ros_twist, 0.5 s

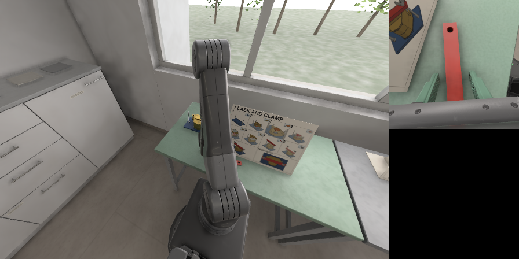R 334 49 869, 17 -47 -87, -94 -33 0, 53. Base. Camera -97 35 1564, 62 29 -73, 42 -91 0

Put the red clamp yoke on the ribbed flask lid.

twist: {linear: {x: 0.001, y: 0.000, z: -0.001}, angular: {x: 0.00, y: 0.00, z: 0.00}}
gripper: {position: 0.000}
cmd_vel: {linear: {x: 0.000, y: 0.000}, angular: {z: 0.000}}
